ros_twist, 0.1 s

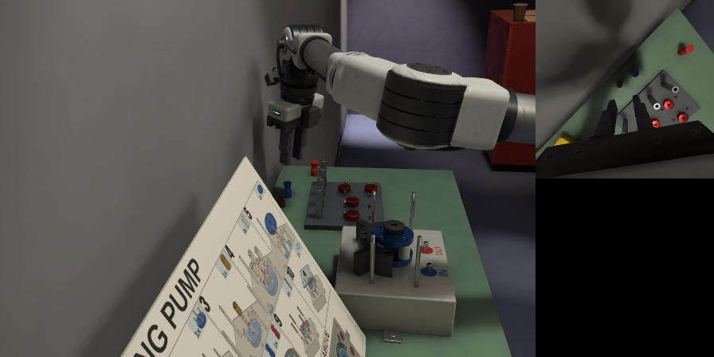R 798 -256 965, 13 -8 -99, -53 -85 0, 28. Base. Camera 645 715 1348, 19 -90 -40, -98 -18 -5

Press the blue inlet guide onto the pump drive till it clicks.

twist: {linear: {x: 0.044, y: -0.105, z: -0.125}, angular: {x: -0.07, y: -0.04, z: -0.62}}
gripper: {position: 0.028}
cmd_vel: {linear: {x: 0.000, y: 0.000}, angular: {z: 0.00}}
